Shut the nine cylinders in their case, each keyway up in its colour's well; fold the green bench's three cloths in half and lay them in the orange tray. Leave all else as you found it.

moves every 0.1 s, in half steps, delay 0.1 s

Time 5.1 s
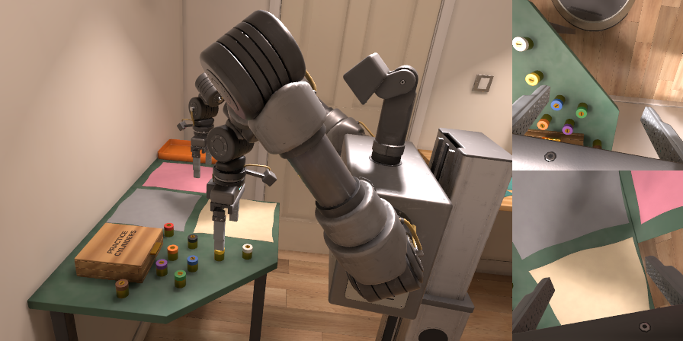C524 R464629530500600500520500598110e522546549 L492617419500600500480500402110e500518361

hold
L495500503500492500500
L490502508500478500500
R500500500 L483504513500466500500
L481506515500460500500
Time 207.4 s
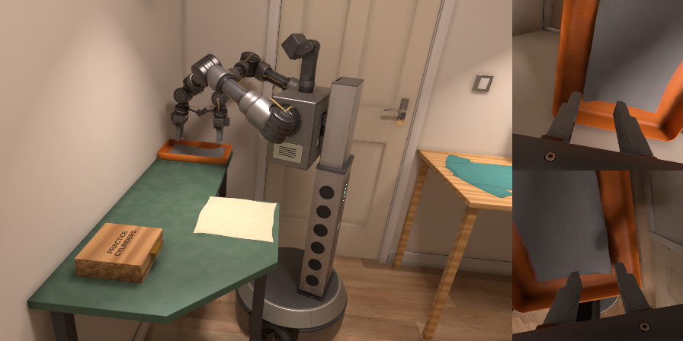C524 R467647662500600500506500600040e496561712 L417647665488599500494500400040e457557612

R520448479500474500500e520440479 L521446433501474494500
R519458483500466500500e519448483 L523460423501466492500
R515468485500462500500 L524468419500462490500
R514476482500462500500 L526476417500462490500
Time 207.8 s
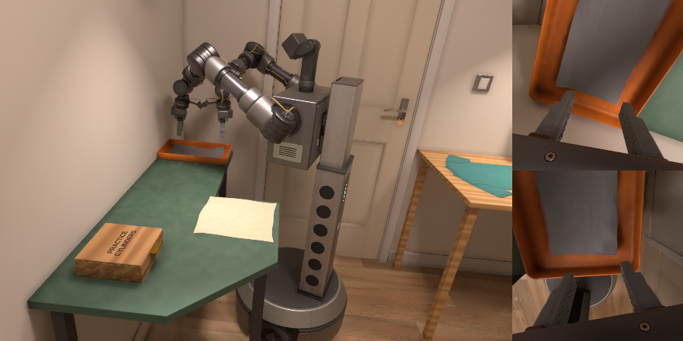C524 R470637658500600500489500599054e500549709 L421637652492600500511501401054e455546600

R514480478500464500500 L528480418502464490500
R516484470500468500500 L532484417501468492500
R517486465500472498500 L532486417501472494500
R518492459500478498500 L531490422501478494500
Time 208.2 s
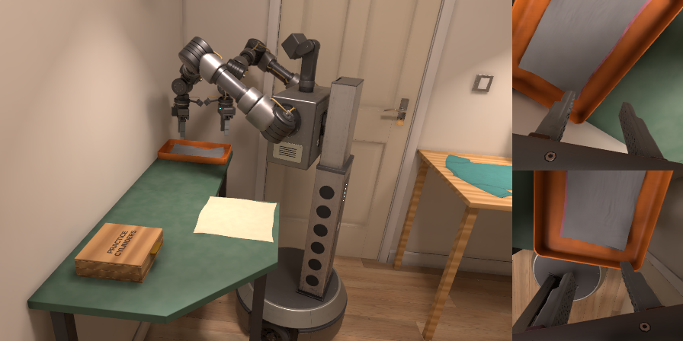C524 R473633653500600500466500594054e501545706 L426633636497600499534500406054e450540583

R518494459500484500500 L527494432501482496500
R518496461500490500500 L525496446
R515498466 L520498459500496498500
R510498478500498500500 L511498476
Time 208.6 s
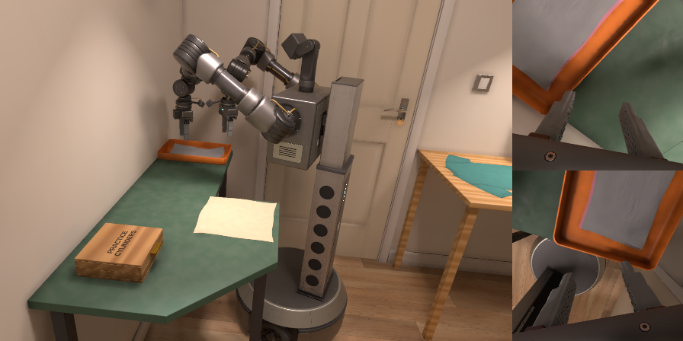C524 R477632645500600500456500590054e500544700 L431632623499600500543500410054e449538568

R504500491 L504500491
hold
hold
hold
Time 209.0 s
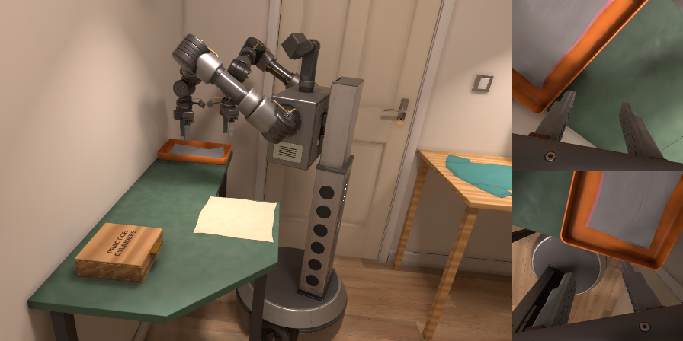C524 R477632643500600500456500590054e500544698 L432632621500600500544500410054e449537565

B500500502
B500500509
B500500520
L500500498 B500500532
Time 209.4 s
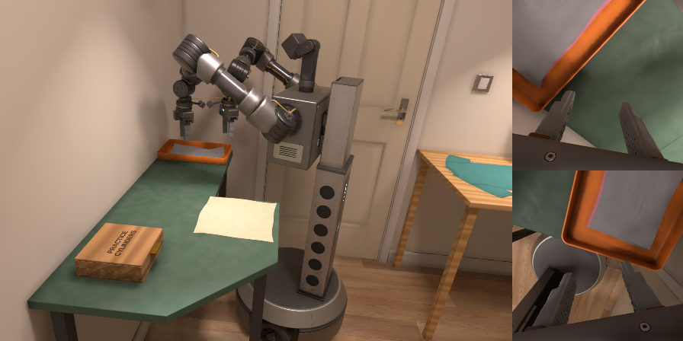C524 R477632642500600500455500589054e499544697 L432632619500600500545500411054e449537564

L499500496 B500500542
L499500496500498500500 B500500550
R500500498 L501500496 B500500559
R500500498 B500500566
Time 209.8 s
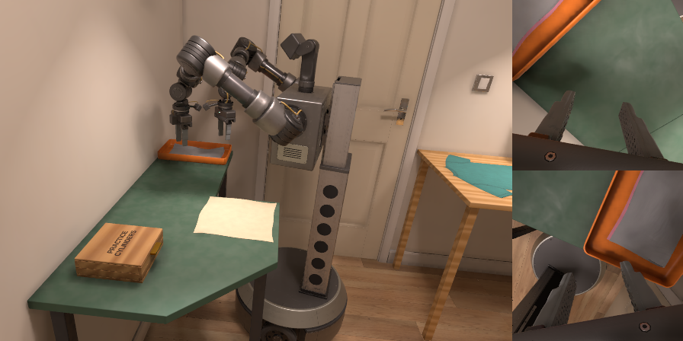C524 R474632630500600500444500583054e490544689 L432632602500600500557500417054e455537551

B500500573
B500500577
B500500581
B500500583
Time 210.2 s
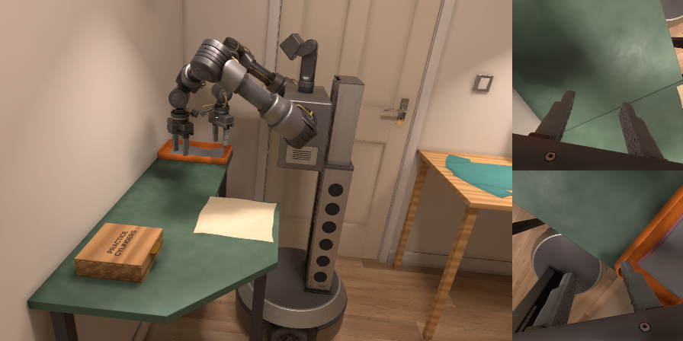C524 R471632610500600500428500569054e475544671 L437632573500600500573500431054e469537529

B500500585
B500500584
B500500582
B500500579
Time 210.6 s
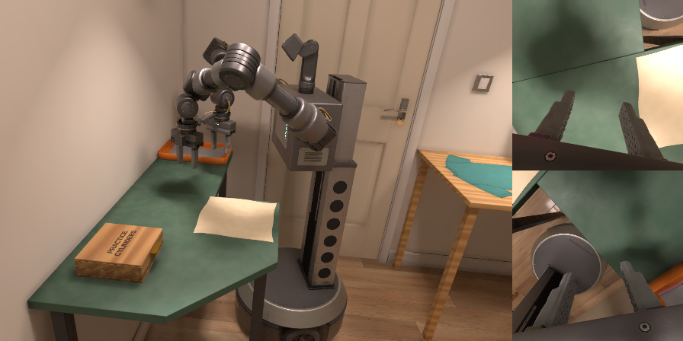C524 R474632586500600500413500550054e463544648 L450632543500600500587500451054e491537508

B500500574
B500500567
B500500560
B500500552
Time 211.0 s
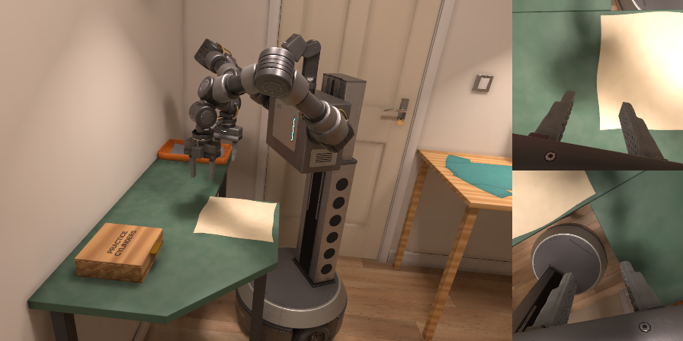C524 R481632568500600500405500531054e458544624 L466632520500600500595500470054e515537494

B500500543
B500500533
L498500502 B500500523
B500500512
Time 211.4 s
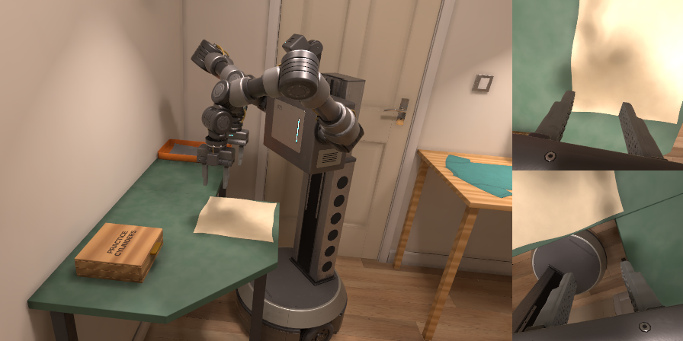C524 R487632558500600500402500519054e457544610 L477632508500600500598500481054e531537488

R497500504 L497500504
hold
hold
hold
